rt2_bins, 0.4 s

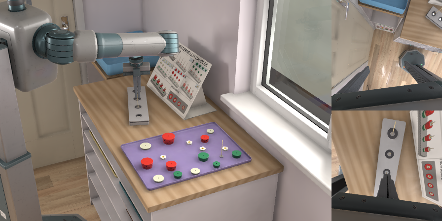R 576 -86 95, 0 1 -100, 75 -66 0, 2. L 385 546 435, 0 0 -100, 0 -100 0, 128. Base. Camera -868 -1659 1238, 63 60 -50, 69 -73 -1

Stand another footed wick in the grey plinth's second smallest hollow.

0 129 128 127 128 129 128 255 128 128 128 128 128 128 0 128 128 128
